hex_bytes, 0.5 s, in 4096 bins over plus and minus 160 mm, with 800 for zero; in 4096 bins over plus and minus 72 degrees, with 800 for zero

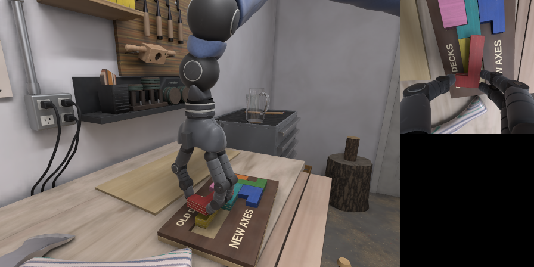R -2 249 428, 0 100 0, 78 0 -63, 50, tips 0 -36 176, 15 36 178, -15 36 178. Camera 329, 0 24 97, 100 2 0

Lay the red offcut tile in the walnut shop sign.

6F792A8528068026BCC51800800800800800800800800800
